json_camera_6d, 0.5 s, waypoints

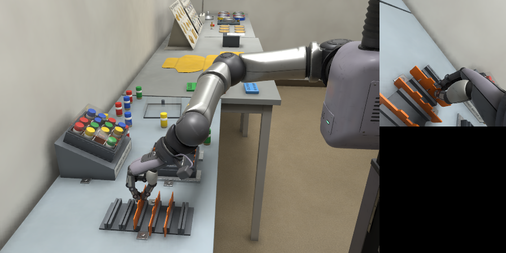R -108 156 785, -9 89 44, -99 -12 4, 0, tips 12 34 104, 20 45 105, 5 45 105, -8 34 54. Base. Camera 533, 0 -90 -43
{"arm": {"position": [-0.108, 0.156, 0.785], "rotation": [-0.089, 0.432, -0.898, -0.991, -0.124, 0.039], "gripper": 0.000, "thumb": [0.012, 0.034, 0.104], "index": [0.020, 0.045, 0.105], "middle": [0.005, 0.045, 0.105], "ring": [-0.008, 0.034, 0.054]}, "base": [0.000, 0.000, 0.000]}

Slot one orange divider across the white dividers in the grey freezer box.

{"arm": {"position": [-0.099, 0.091, 0.806], "rotation": [0.211, 0.425, -0.880, -0.974, 0.021, -0.224], "gripper": 0.000, "thumb": [0.013, 0.043, 0.101], "index": [0.018, 0.041, 0.104], "middle": [0.005, 0.041, 0.103], "ring": [-0.008, 0.034, 0.050]}, "base": [0.000, 0.000, 0.000]}
